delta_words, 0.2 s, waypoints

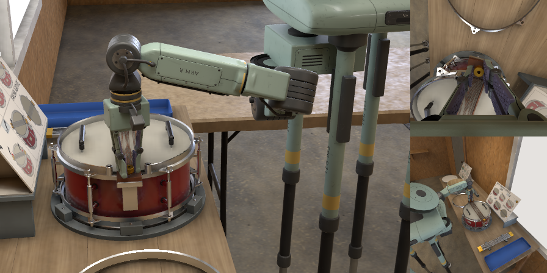R -156 651 1298, 0 100 0, -92 0 -38, 19. Base. Camera 1658, 0 41 91, 100 -1 0

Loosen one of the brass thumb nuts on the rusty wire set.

R near 1 ccw 27 close 7 B500500500
